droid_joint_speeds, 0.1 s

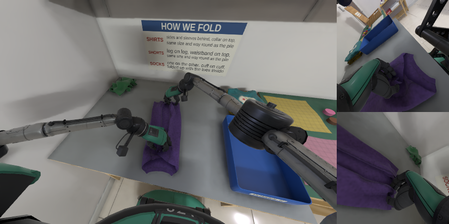R joints 75 -4 -75 28 94 -53 -66, 627 71 30, 15 -5 -99, 12 99 -3, 27, tips 15 26 124, 21 67 125, 4 67 125, -12 67 122, -28 70 109. L joints 56 64 -78 126 80 -47 -31, 326 92 38, 0 0 -100, -8 100 0, 27, tips 15 -26 124, 21 -68 125, 4 -67 125, -12 -68 122, -27 -70 109. Torso joints 259. Base. Head 9 43. Camera 128 13 529, 64 11 -76, 15 -99 -2

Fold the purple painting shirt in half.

[-0.02, 0.03, -0.02, 0.10, -0.03, 0.02, 0.07, 0.72, 0.000, 0.000, 0.000, 0.000, 0.000, 0.000, 0.000, 0.000, 0.000, 0.000, 0.000, 0.000, 0.000, 0.000, 0.000, -0.02, 0.06, 0.01, 0.00, 0.06, 0.02, -0.08, 0.73, 0.000, 0.000, 0.000, 0.000, 0.000, 0.000, 0.000, 0.000, 0.000, 0.000, 0.000, 0.000, 0.000, 0.000, 0.000, 0.000, 0.000, 0.000, 0.00, 0.00, 0.00]
